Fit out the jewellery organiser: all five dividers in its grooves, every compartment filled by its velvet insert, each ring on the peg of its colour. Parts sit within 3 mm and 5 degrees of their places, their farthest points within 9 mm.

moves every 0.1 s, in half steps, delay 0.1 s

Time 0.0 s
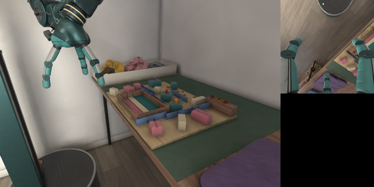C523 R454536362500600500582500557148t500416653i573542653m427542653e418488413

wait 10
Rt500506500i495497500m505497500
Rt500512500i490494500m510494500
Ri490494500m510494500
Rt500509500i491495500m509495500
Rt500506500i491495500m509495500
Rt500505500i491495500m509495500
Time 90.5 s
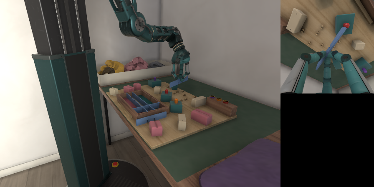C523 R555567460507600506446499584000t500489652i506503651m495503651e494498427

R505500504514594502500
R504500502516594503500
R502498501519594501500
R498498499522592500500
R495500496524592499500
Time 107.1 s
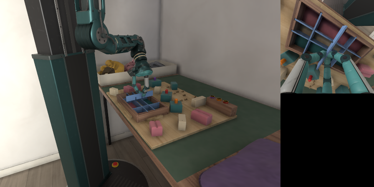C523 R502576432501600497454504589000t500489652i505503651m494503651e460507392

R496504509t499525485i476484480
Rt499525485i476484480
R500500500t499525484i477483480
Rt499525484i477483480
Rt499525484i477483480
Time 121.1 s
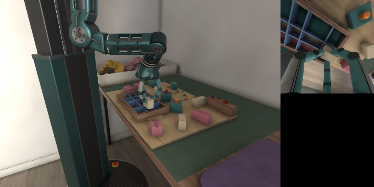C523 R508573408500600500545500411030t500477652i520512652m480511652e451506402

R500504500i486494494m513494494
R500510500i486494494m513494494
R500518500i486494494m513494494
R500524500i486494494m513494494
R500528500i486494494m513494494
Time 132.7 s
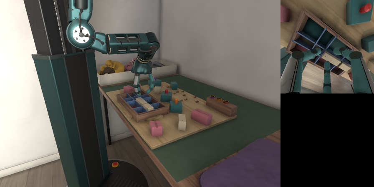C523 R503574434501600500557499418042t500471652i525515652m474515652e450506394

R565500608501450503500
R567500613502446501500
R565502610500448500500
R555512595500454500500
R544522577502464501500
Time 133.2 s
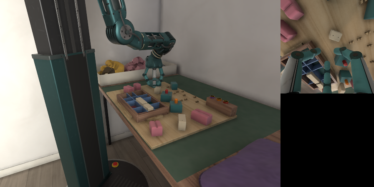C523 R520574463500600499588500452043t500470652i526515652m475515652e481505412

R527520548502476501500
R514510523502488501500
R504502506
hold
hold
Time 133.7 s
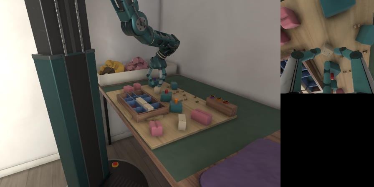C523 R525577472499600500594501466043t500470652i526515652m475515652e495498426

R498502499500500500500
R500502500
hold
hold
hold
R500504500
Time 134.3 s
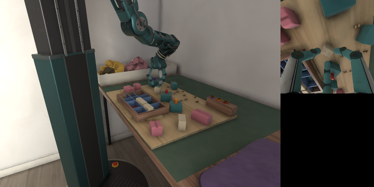C523 R525578472499600500594501466043t500470652i526515652m475515652e495498426

R500510500
R500520500
R500526500499500497500
R500522500
R500514500
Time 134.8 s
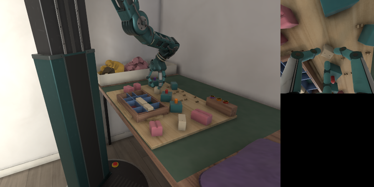C523 R525582472500600500594500466043t500470652i526515652m475515652e496497427

hold
hold
hold
Rt500504500i496498500m503498500
hold
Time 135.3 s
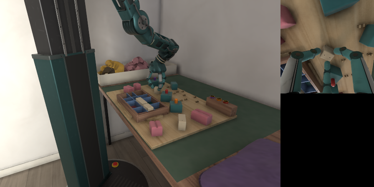C523 R525583472501600500594499466043t500470652i526515652m475515652e497497427

Rt500504500m503498500
Rt500504500i496498500m503498500
Rt500504500i496498500m503498500
Rt500504500m503498500
Rt500501499i498499499m502499499
R500502500t500505498i493496497m507496497
Rt500509496i488493494m512493494
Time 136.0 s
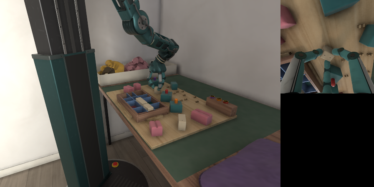C523 R525583472501600500594499466032t500476653i521512653m479512653e496497427

Rt500511496i486492494m513493494
R499496497
R494488493500504500500
R484474480500512500500
R472458464502520501500
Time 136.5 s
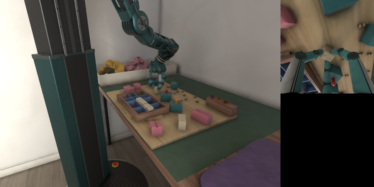C523 R525582472501600500594499465029t500478652i520512652m480512652e495498426

R459448452502526501500
R444448433499538502500
R428456413499550502500
R419472405500558500500
R417488402500558500500
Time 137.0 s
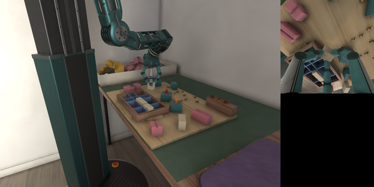C523 R513570457500600500580500439029t500478652i520512652m480512652e474507407

R424502412499552502500
R437510428497544501500
R459512452498530499500
R480508474500516500500
R493504491
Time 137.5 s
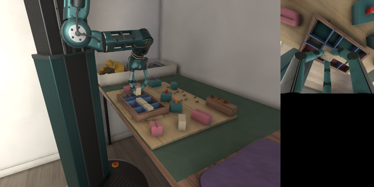C523 R495570436500600500547500412029t500478652i520512652m480512652e446505390

hold
R500500500498500499500
R500500500
hold
hold
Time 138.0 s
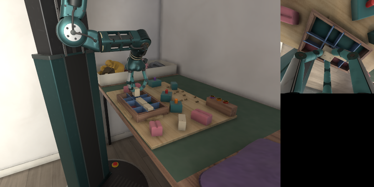C523 R494571435500600500544500410029t500478652i520512652m480512652e444504389

hold
hold
R499502502
hold
R497502501
R497504501
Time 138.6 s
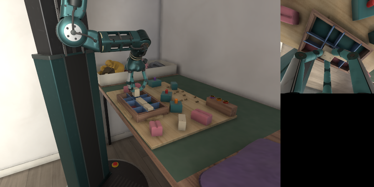C523 R494571435500600500545500410029t500478652i520512652m480512652e444504389

R499508502
R500516500
R500522500
R500524500
R500526500
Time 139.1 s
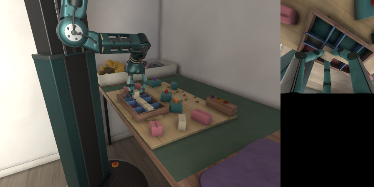C523 R494575436500600500545500410029t500478652i520512652m480512652e444504389

R498526499
R500524500
R500518500
R500512500
hold
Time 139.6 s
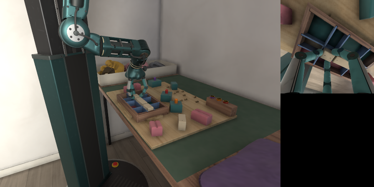C523 R494581436500600500545500410029t500478652i520512652m480512651e446505390

hold
R500502500t500507497i490495495m509495496
Rt500502499i497498499m503498499
R500504500t500499500i501500500m499500500
R500502500t500499500i501501500m499501500
R500492500t500498500i502501500m498501500
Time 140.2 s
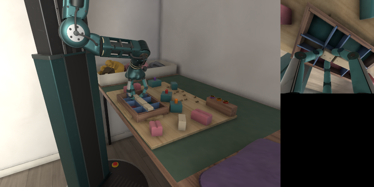C523 R494581436500600500545500410030t500477652i520512652m479512652e446505390

R502480496t500498500i502501500m498501500
R511466489500504500500t500496500i503502500m497502500
R523460475500510500500t500497500
R546472452500518500500t500497500
R565488432500526500500
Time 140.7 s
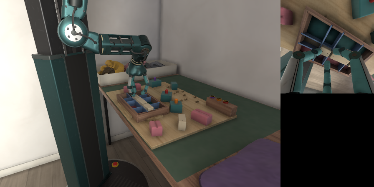C523 R496575433500600500542500409039t500472652i524514652m476514652e444505391

R582498419498532499500i501501500
R589502412498534499500t500499500
R592502406498536499500
R592500406500536500500
R589500407499536502500
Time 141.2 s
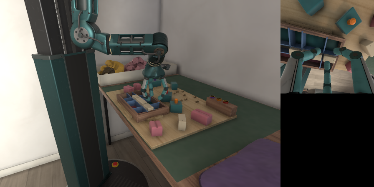C523 R517574412500600501514500401042t500471652i525515652m475514652e454507401

R589502407497534501500
R580514419498530499500
R565524432498526499500
R543520455498518499500
R523510477498510499500
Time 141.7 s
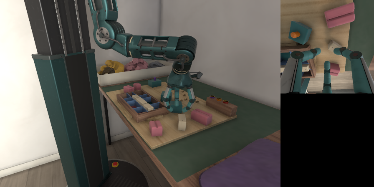C523 R538576389499600501485501401042t500470652i525515652m475514652e476507396

hold
R500500500
hold
hold
hold
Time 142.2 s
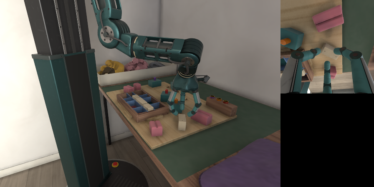C523 R541578386500600500480500402042t500470652i526515652m475514652e479506394

R500504500
R497510501
R497520501
R500526500499500497500
R500522500
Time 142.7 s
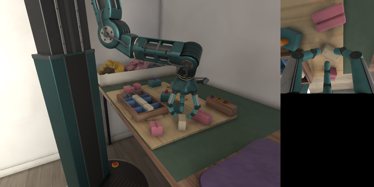C523 R541581386500600500480500402042t500470652i526515652m475514652e479506394

R500514500
hold
hold
hold
Rt500504500i496498500m503498500
Ri492496500
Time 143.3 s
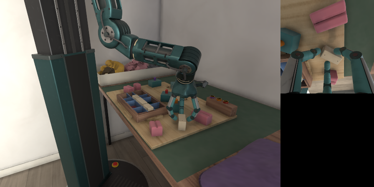C523 R541583386501600500480500402042t500470652i525515652m475514652e479506394

Rt500504500i497498500
Rt500504500i497498500m503498500
Rt500504500i501500500
Rt500499500m500500501
Rt500503498i495497498m504498498
Rt500507497i490494496m509495496
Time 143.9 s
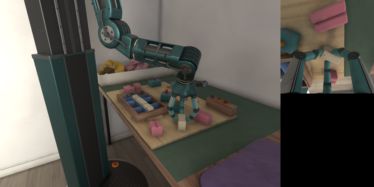C523 R541583386501600500480500402034t500475653i522513652m478513652e479506394

Rt500511496i486492494m513492494
hold
R499496502
R496486505500498500500
R484466517500494500500
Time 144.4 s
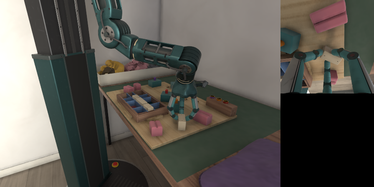C523 R541583386501600500480500402030t500477652i520511652m479512651e479506394

R469442537500488500500
R449432559500482500500
R432438578499478502500
R423458589501474503500
R422480593502472501500
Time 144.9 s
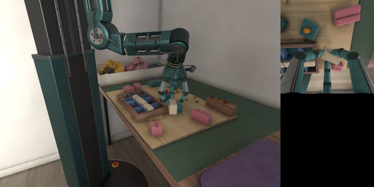C523 R531569398501600499493499400030t500477652i520511652m479512651e466508400

R420494592502472501500
R420500592502472501500
R422502593502474501500
R422500593502474501500
R422500593502472501500
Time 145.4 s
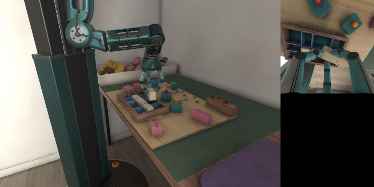C523 R510567423500600499518499402030t500477652i520511652m479512651e447506398

R422500593502472501500
R427506586502474501500
R438512576504478502500
R454518557504484502500
R473520534502492501500
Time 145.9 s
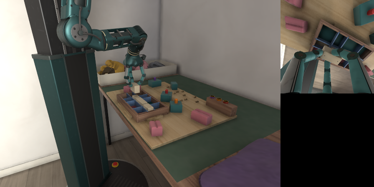C523 R490568446500600499541499409030t500477652i520511652m479512651e449505385

R489514515502496501500
R498506506
hold
hold
R500500500
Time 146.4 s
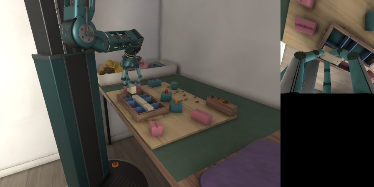C523 R486571450500600500545500411030t500477652i520511652m479512651e452505384

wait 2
R500504500
R500508500
R500516500500502500500i487494494
R500522500
R500526500
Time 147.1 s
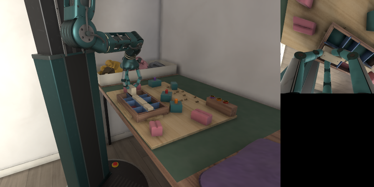C523 R486573450500600500544500410030t500477652i520511652m479512651e452505385

R501528503
R500528500i487494494
R500526500i487494494
R500518500i487494494
R500510500i487494494
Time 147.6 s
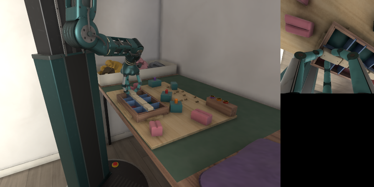C523 R486580450500600500544500410029t500477652i519511652m479512652e453506386

R500504500i487494494
Ri487494494
Ri487494494
Ri487494494
Rt500506498i490496496m509495497
R500502500t500502499i497498499m503498499
Rt500499500i501500500m499500500
Rt500499500i501501500m499501500
Rt500498500i502501500m498501500
Rt500498500i502501500m498501500
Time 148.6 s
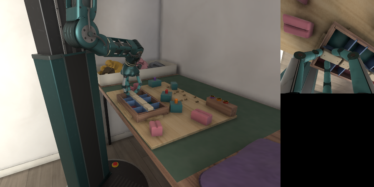C523 R486581450500600500544500410033t500476652i521512652m478513652e453506386

Rt500493500i506503500m494503500
Rt500490501i509505501m492505501
Rt500489501i510506501m491505501
Rt500493501i505503501m496502501
R500500500t500499500i501501500
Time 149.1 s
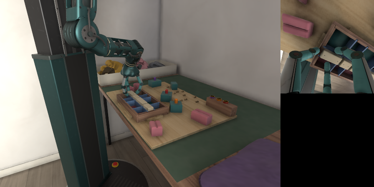C523 R486581450500600500544500410052t500465652i530517652m470517652e453506386

Rt500502500m501499500
hold
R500490500
R501478503500498500500
R504464517500488500500
R506458537500474500500
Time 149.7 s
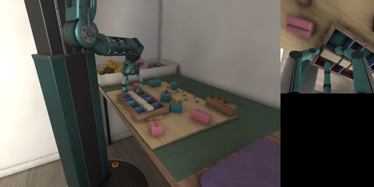C523 R486578451500600500546500411052t500466652i530517652m470517652e453506386

R515472573500452500500
R523490605500430500500
R528498629497414501500
R530500636499408502500
R525498621499412502500
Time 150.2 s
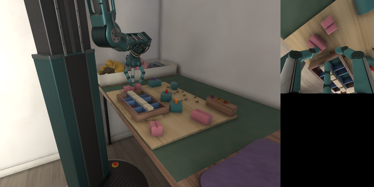C523 R492574475501600499587499451052t500466652i530517652m470517652e470507407

R519498599502418501500
R514498571502416501500
R509498545500410500500
R504498526503406499500
R503500514505406498500
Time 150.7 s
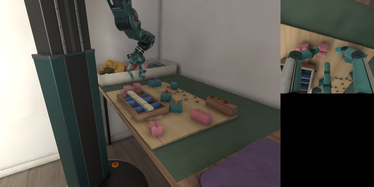C523 R496573496501600500596499529052t500466652i530517652m471517652e486493443

R502500505506406496500
R500500504507404494500
R498500504505404493500
R499500502502406494500
R500500500499406493500
